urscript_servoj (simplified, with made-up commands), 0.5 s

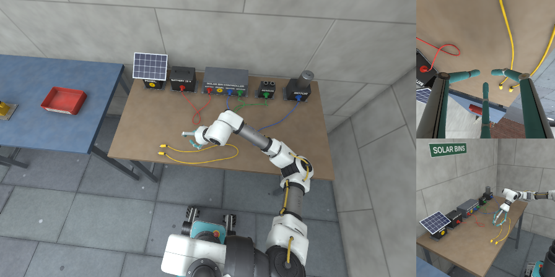R joints 74 20 -65 104 -115 75 99, 530 179 73, 26 53 -81, -91 41 -2, 32, tips 0 -22 199, 19 11 200, -19 11 199. Torso joints 265. Base. Camera 136 5 947, 41 8 -91, 18 -98 0
servoj([1.2846, 0.3573, -1.1258, 1.8169, -2.0052, 1.3148, 1.7279])
rq_move(209)
set_thumb([0.000, -0.022, 0.199])
set_index([0.019, 0.011, 0.200])
set_middle([-0.019, 0.011, 0.199])
set_torso([0.265])
set_base([0.000, 0.000, 0.0000])

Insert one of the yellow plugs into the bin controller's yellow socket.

servoj([1.2762, 0.1189, -1.1941, 1.6646, -1.9858, 1.2809, 1.5978])
set_thumb([0.000, -0.023, 0.199])
set_index([0.019, 0.012, 0.200])
set_base([0.000, 0.000, 0.0001])
